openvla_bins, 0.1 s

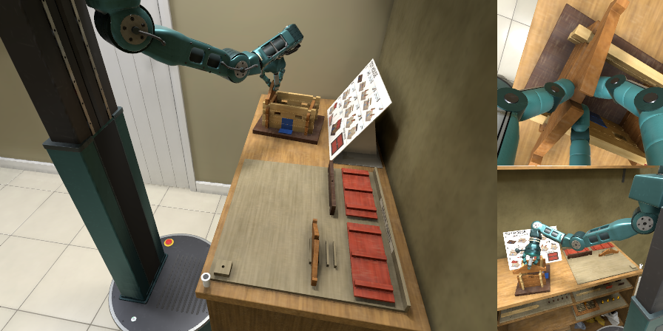R 106 -339 1252, 10 54 84, 95 21 -25, 18, tips 0 -15 153, 16 9 153, -16 9 153. Base. Camera 704, 0 -78 -62

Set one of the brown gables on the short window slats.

127 128 128 128 127 127 5 128 128 128 128 128 128 128 128 128 128 128 128
